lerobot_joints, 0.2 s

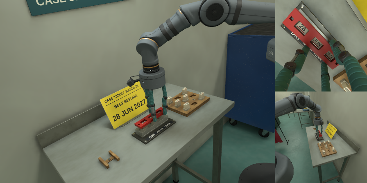R joints -50 58 70 50 -20 70 112, 658 47 68, 0 0 -100, 65 -76 0, 57. Torso joints 858. Base. Camera 681 768 529, 5 -90 -43, -99 1 -15
{"j1.pos": -49.6, "j2.pos": 57.8, "j3.pos": 70.0, "j4.pos": 50.4, "j5.pos": -19.6, "j6.pos": 69.9, "j7.pos": 112.0, "grip.pos": 44, "t1.pos": 858.1, "forward.pos": 0.0, "left.pos": 0.0, "turn_left.pos": 0.0}

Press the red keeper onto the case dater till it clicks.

{"j1.pos": -49.7, "j2.pos": 58.0, "j3.pos": 70.5, "j4.pos": 50.3, "j5.pos": -19.3, "j6.pos": 69.4, "j7.pos": 112.2, "grip.pos": 31, "t1.pos": 858.1, "forward.pos": 0.0, "left.pos": 0.0, "turn_left.pos": 0.0}
